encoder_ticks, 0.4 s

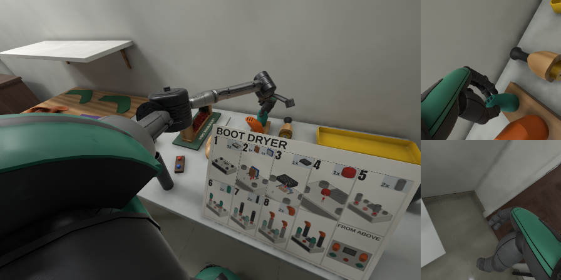R joints 91 93 -77 128 -120 82 -109, 437 -397 234, -1 1 -100, 82 -57 -1, 68, tips 15 5 124, 23 88 126, 6 88 125, -10 40 66, -21 39 60. L joints 78 41 -74 59 46 -55 24, 700 370 92, 0 28 -96, -100 -3 -1, 17, tips 15 -29 125, 24 -62 126, 7 -61 126, -10 -40 66, -21 -39 60. Torso joints 238. Base. Head 46 38. Camera 117 62 534, 46 57 -68, 71 -69 -10
3089,3110,1167,3508,682,2985,810,68,15,5,124,23,88,126,6,88,125,-10,40,66,-21,39,60,2931,2516,1204,2722,2574,1423,2322,17,15,-29,125,24,-62,126,7,-61,126,-10,-40,66,-21,-39,60,238,0,0,2048,2572,2481

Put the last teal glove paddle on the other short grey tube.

3089,3109,1167,3508,682,2985,810,68,15,5,124,23,89,126,6,88,125,-10,40,66,-21,39,60,2931,2517,1204,2722,2574,1423,2322,0,17,-50,118,22,-50,122,6,-53,122,-10,-40,63,-21,-39,58,238,0,0,2048,2571,2481
